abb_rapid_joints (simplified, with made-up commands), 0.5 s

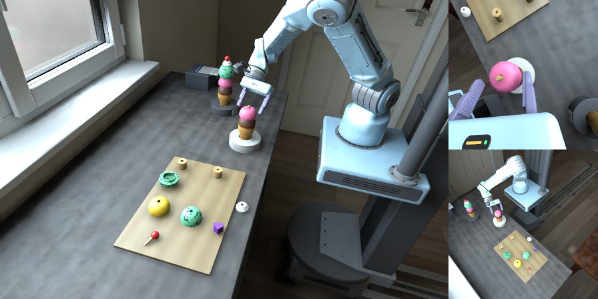R joints -50 43 -66 131 63 93 7, 475 122 905, 22 62 -75, 95 -32 1, 70. Torso joints 460. Camera 302 1021 1398, 19 -78 -60, -96 -28 6
MoveAbsJ [-49.8,43.1,-66.4,130.9,63.1,92.8,6.7], v10, fine, tool0;
g_MoveTo 70.3;
Set_torso [460.4];

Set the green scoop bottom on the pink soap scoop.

MoveAbsJ [-63.6,50.9,-73.8,124.7,73.3,89.3,29.5], v200, fine, tool0;
